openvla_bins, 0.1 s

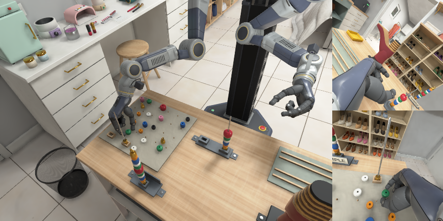R -151 78 828, 31 85 43, -80 48 -36, 13, tips 15 27 124, 15 67 125, 7 43 75, -10 40 66, -21 39 60. L 345 -9 641, -91 41 -4, -32 -65 68, 21, tips 15 -21 125, 15 -72 125, 6 -44 74, -10 -40 66, -22 -39 60. Base. Camera 652, -9 -70 -71

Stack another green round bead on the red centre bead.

128 128 128 128 128 128 20 128 128 128 128 127 128 128 128 128 128 128 128 128 128 128 128 128 128 128 128 128 57 128 128 128 128 128 128 128 128 128 128 128 128 128 128 128 128 128 128
